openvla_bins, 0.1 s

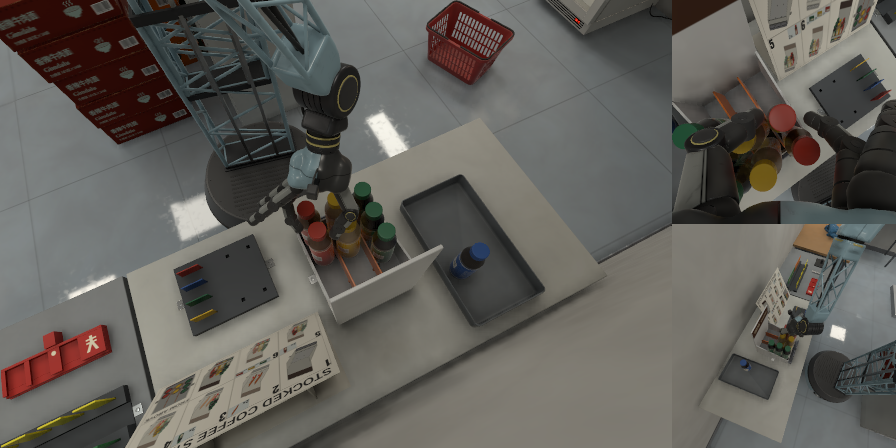R -40 5 708, -9 80 59, -98 -17 8, 54, tips 0 -39 175, 30 124 158, 0 38 178, -30 125 157. Base. Camera 902, -4 -38 -93

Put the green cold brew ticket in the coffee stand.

126 124 117 125 127 125 111 128 128 128 128 128 128 128 128 128 128 128 128 128 128 128
